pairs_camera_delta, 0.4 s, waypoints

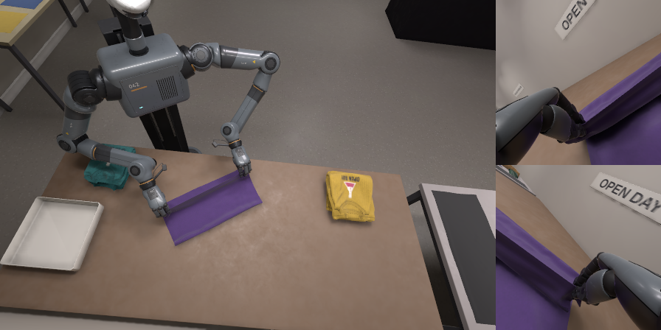R -360 204 1024, 7 70 71, 50 60 -63, 0, tips 17 44 124, 24 53 126, 6 50 126, -13 48 121. L -30 44 1139, 11 76 64, -48 -52 70, 0, tips 16 -40 125, 24 -51 125, 6 -50 126, -13 -48 121. Base. Camera 1085, 7 -49 -87

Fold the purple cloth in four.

R: position x=-15 y=-5 z=+32 rotation rx=-0.8 ry=+0.6 rz=-0.5 thumb thumb_x=+4 thumb_y=+30 thumb_z=-15 index index_x=-2 index_y=-19 index_z=-9 middle middle_x=+0 middle_y=-11 middle_z=-6 ring ring_x=-1 ring_y=+0 ring_z=+0 | L: position x=-12 y=-5 z=+32 rotation rx=-2.1 ry=+0.5 rz=-1.4 thumb thumb_x=+6 thumb_y=-32 thumb_z=-15 index index_x=-2 index_y=+20 index_z=-9 middle middle_x=+0 middle_y=+10 middle_z=-6 ring ring_x=+0 ring_y=+0 ring_z=+0 | base forward=+0 left=+0 turn_left=+0.0
